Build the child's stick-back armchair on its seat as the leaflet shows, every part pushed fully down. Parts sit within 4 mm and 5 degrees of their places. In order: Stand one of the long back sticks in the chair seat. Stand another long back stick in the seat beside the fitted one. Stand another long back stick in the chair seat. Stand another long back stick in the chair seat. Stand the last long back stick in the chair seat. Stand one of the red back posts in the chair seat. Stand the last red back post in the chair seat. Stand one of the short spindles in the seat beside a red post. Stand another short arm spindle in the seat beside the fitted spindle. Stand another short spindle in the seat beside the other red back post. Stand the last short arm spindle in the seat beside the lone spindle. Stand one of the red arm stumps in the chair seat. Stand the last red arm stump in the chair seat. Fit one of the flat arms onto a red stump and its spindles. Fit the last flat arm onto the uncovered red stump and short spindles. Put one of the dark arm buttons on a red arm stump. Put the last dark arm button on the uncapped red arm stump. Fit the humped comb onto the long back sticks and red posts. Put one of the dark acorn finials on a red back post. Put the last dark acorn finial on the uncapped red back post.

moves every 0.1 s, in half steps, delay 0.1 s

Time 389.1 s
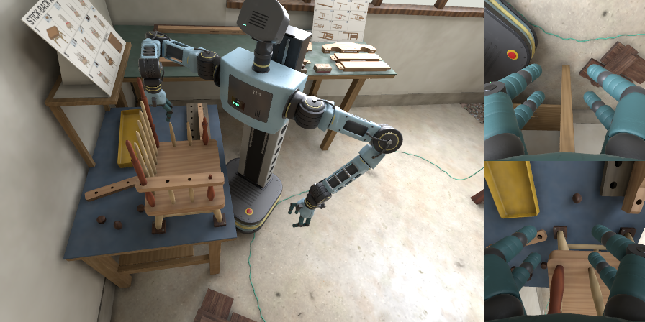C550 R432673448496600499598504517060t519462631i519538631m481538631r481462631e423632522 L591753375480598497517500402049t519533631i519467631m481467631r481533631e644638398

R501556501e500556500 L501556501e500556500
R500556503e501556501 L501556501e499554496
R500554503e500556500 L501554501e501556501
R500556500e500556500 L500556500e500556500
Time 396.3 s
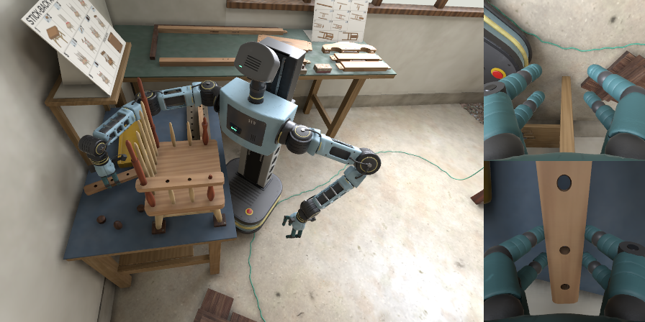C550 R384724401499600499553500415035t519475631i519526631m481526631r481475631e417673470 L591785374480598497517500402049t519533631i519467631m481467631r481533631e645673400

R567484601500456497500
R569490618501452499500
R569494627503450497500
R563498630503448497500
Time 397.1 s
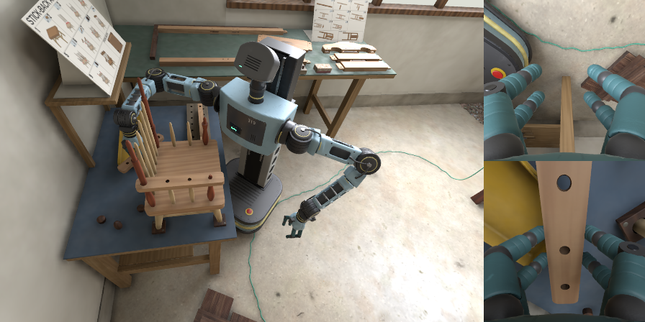C550 R403721438499600498589500454035t519475630i519526631m481526631r481475631e418670512 L591785374480598497517500402049t519533631i519467631m481467631r481533631e645673400

R546488637501450499500
R545482636503450497500e586478616
R542474633503450497500e597482607
R541466617503454497500e596492591
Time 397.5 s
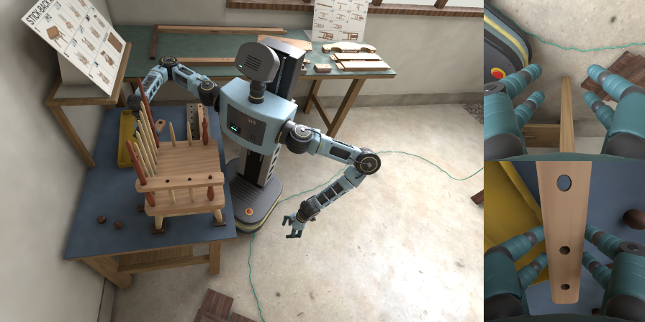C550 R410720460499600498598501481035t519475630i519526631m481526631r481475631e430665533 L591785374480598497517500402049t519533631i519467631m481467631r481533631e645673400

R539456598501458499500
R540444569501462499500t500523492i500465483m500465484
R542432540501464499500
R544422506501462499500
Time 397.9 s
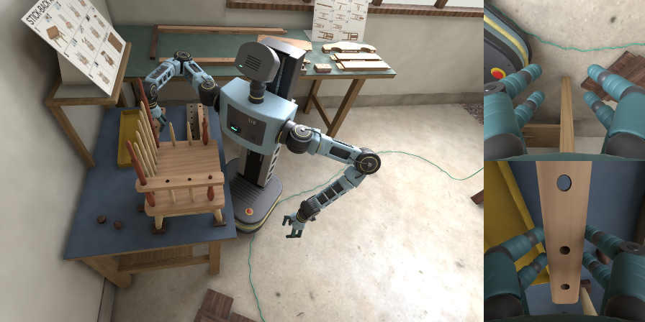C550 R417712475500600498600501504035t519475631i519526631m481526631r481475631e445664546 L591785375480598496517500402049t519533631i519467631m481467631r481533631e645673400

R545418480501462499500
R541422465501464499500
R535434459501468499500
R524456470501478499500
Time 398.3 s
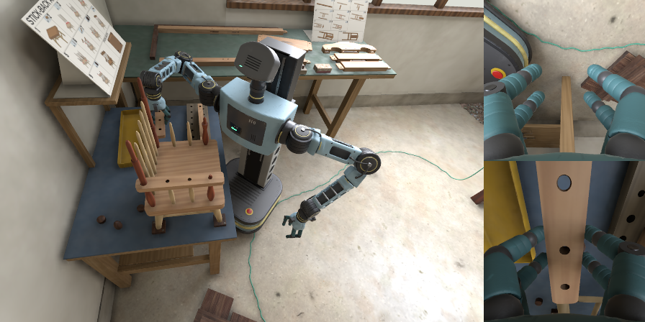C550 R424699473500600499597501525035t519475631i519526631m481526631r481475631e444664546 L591785375480598496517500402049t519533631i519467631m481467631r481533631e645673400

hold
R504492493
hold
R500498500
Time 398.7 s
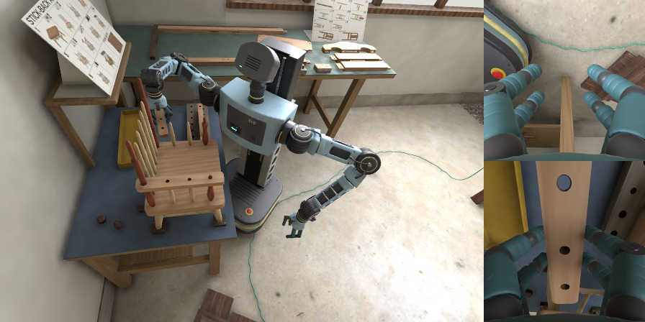C550 R426695470500600499595500532035t519475631i519526631m481526631r481475631e439664542 L591785374480598496517500401049t519533631i519467631m481467631r481533631e645673400

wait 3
R500500500
hold
hold
R500498500 L500498500
R500492500e497498497 L500492500e500492500
R500482500e497490497 L500484500e500482500
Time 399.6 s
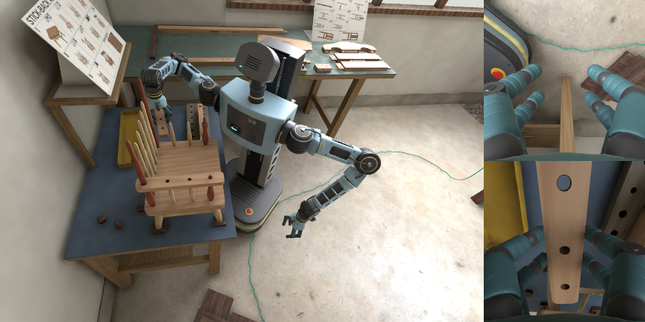C550 R426695470500600499595500532035t519475631i519526631m481526631r481475631e438664541 L591785374480598496517500402049t519533631i519467631m481467631r481533631e645673400

R500472500e497476497 L500472500e499472499
R500462500e499462499 L501462501e499460499
R501452501e500450500 L501452501e499450499
R501442501e500442500 L501442501e499442499
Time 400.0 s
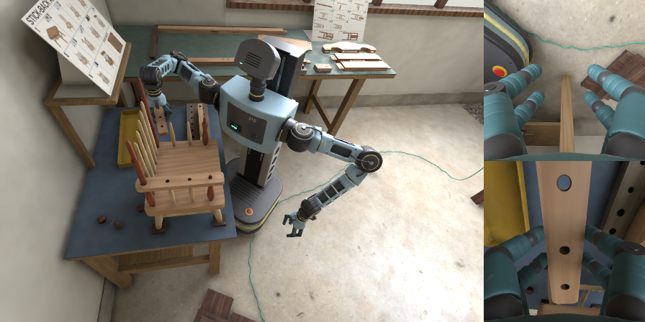C550 R426692470500600499595500532035t519475631i519526631m481526631r481475631e438662541 L591781374480598496517500402049t519533631i519467631m481467631r481533631e645669400

R501432501e499438499 L500434500e501436504
R500424500e496436496 L500426500e504432510
R500426500e496436496 L500428500e503434509
R500430500e497438497 L500430500e503436509
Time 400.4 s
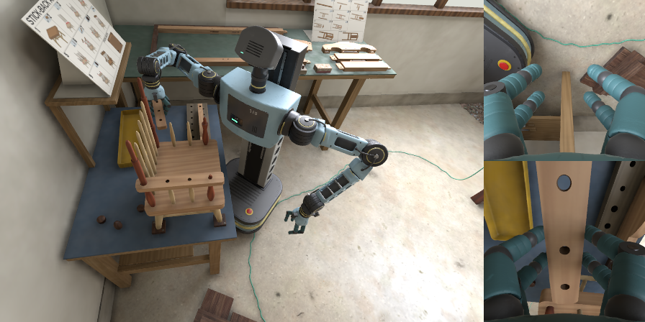C550 R426681470500600499595500532035t519475631i519526631m481526631r481475631e438652541 L591771374480598496517500402049t519533631i519467631m481467631r481533631e645659401

R501436501e499440499 L500436500e501438501
R501442501e499444499 L500444500e500444500
R501444501e500444500 L501446501e499444499
R500442500e500442500 L500444500e499442499
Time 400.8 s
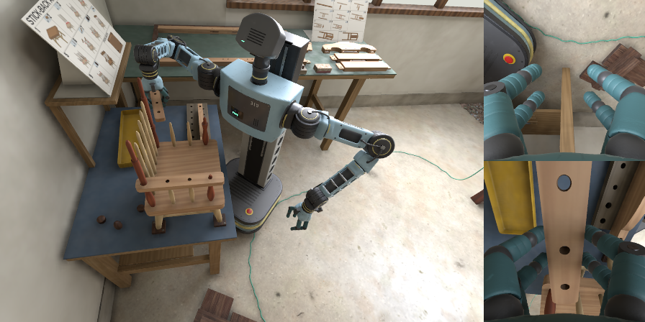C550 R426670470500600499595500532035t519475631i519526631m481526631r481475631e437642541 L591760375480598497517500401049t519533631i519467631m481467631r481533631e645649402

R500440500e500440500 L500440500e499440499
R500438500e499438499 L500438500e500438500
R500438500e500438500 L500438500e500438500
R501438501e500438500 L501438501e500438500
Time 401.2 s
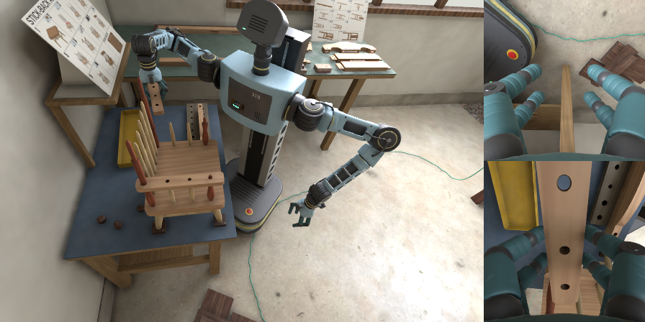C550 R426661470500600499595500532035t519475631i519526631m481526631r481475631e437632541 L591751374480598496517500402049t519533631i519467631m481467631r481533631e645639402

R501438501e500438500 L500440500e500438500
R501438501e500440500 L500440500e500440500
R500438500e499440499 L500440500e499440499
R500436500e499438499 L500438500e500438500
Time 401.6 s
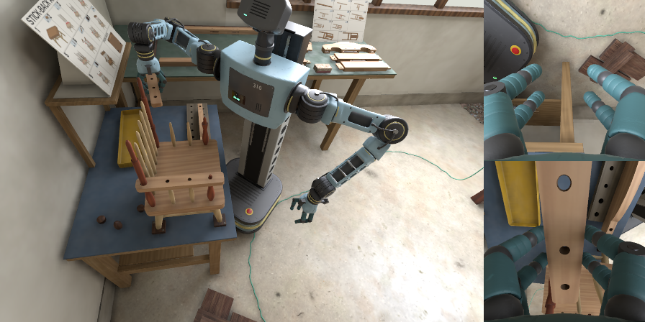C550 R426651470500600499595500532035t519475631i519526631m481526631r481475631e438622541 L591741375480598496517500402049t519533631i519467631m481467631r481533631e645629402

R500438500e500438500 L500438500e500438500
R501438501e500438500 L501438501e500438500
R501440501e500440500 L501440501e500438500
R501440501e500440500 L501440501e499440499
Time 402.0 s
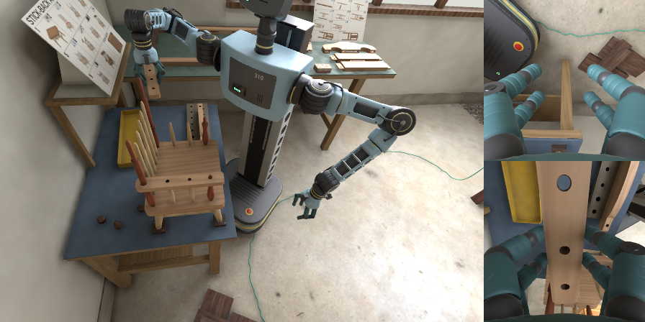C550 R426641470500600499595500532035t519475631i519526631m481526631r481475631e437612541 L590730374480598496517500402049t519533631i519467631m481467631r481533631e645619402

R500440500e500440500 L500442500e499440499
R500440500e500438500 L500440500e499440499
R500440500t500522492m500465483e500438500 L500440500e499440499
R501442501e501438501 L500442500e499440496
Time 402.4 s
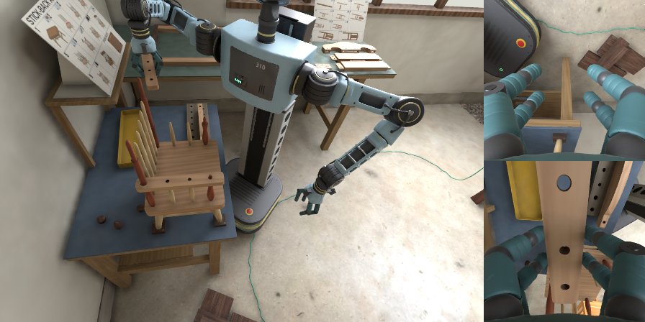C550 R426631470500600499595500532035t519475631i519526631m481526631r481475631e438602541 L591721375480598497517500402049t519533631i519467631m481467631r481533631e645609402

R501448501e503440503 L500450500e496444490
R501458501e503450503 L500460500e496454490
R500470500e501464501 L500470500e499468496
R500480500e500480500 L501482501e499482499
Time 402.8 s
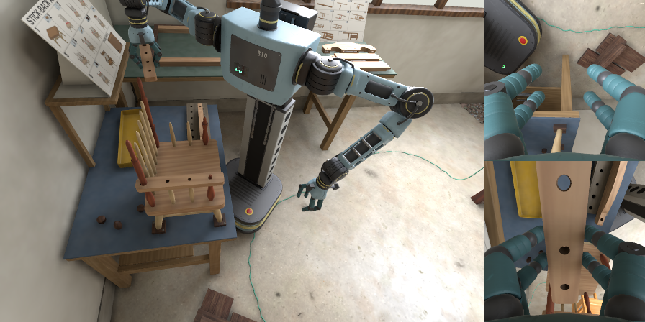C550 R426623470500600499595500532035t519475631i519526631m481526631r481474631e438593541 L590712374479598496517500401049t519533631i519467631m481467631r481533631e645600400

hold
hold
hold
hold
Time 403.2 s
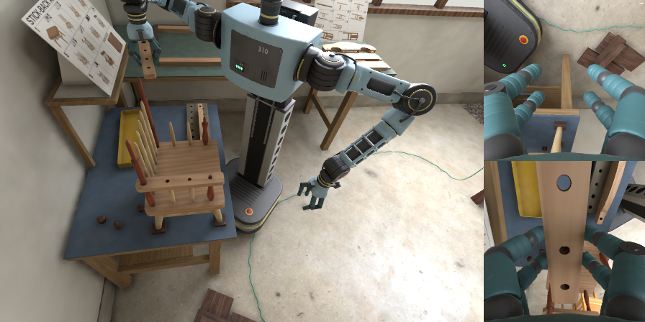C550 R426621470500600499595500532035t519475631i519526631m481526631r481474631e438590541 L590710375480598496517500401049t519533631i519467631m481467631r481533631e645598400

R513492479500484500500
R527486456500466500500
R545476431501446499500
R555468418501434499500
R565460415501428499500
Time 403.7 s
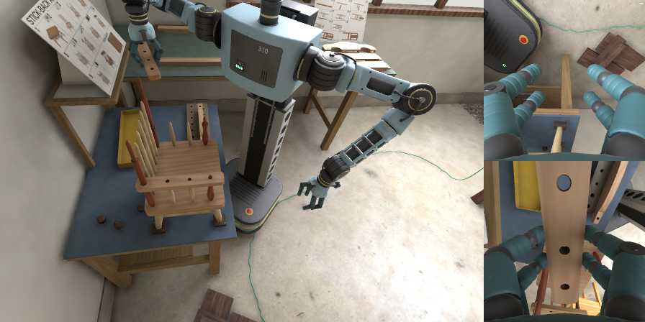C550 R429619464500600500589500545035t519475631i519526631m481526631r481474631e432590536 L591710375480598496517500402049t519533631i519467631m481467631r481533631e645598400

R571454418499426499500
R576450423499424499500
R579448426499424499500
R580448428499424499500e462472363
